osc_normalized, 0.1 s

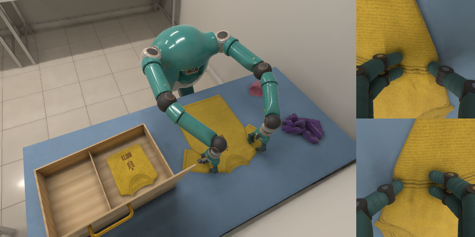R 673 -147 18, 0 -1 -100, -100 -3 0, 34, tips 0 -26 145, 12 26 146, -12 26 146. L 673 157 18, 0 -1 -100, 100 0 0, 33, tips 0 25 144, 12 -25 146, -12 -25 146. Base. Camera 958 -516 1030, -50 28 -82, 42 91 5

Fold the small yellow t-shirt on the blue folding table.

[0.000, 0.000, 0.000, 0.000, 0.000, 0.000, 0.83, 0.000, 0.009, -0.005, 0.000, -0.009, -0.003, 0.000, -0.011, -0.004, 0.000, 0.000, 0.000, 0.000, 0.000, 0.000, 0.96, 0.000, -0.015, 0.000, 0.000, 0.011, 0.000, 0.000, 0.012, 0.000, 0.000, 0.000, 0.000]
